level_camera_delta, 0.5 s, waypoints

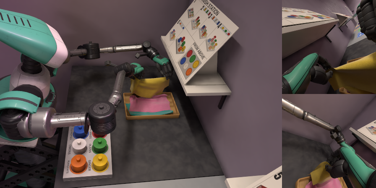R 34 758 1060, 15 94 29, 44 -33 83, 0, tips 16 43 122, 21 58 125, 4 57 124, -12 54 122, -28 55 109. L 222 769 1101, 39 82 -41, -55 57 61, 0, tips 16 -42 122, 22 -57 126, 5 -57 124, -13 -51 122, -28 -53 109. Base. Camera 1694, 6 64 77, 100 -10 0

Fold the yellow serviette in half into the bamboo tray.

R498504550501500500501t501512495i499489496m500496498r500499500l500501500 L498504537501500502500t501487494i499513495m500504498r500500500l500500500 B500500500
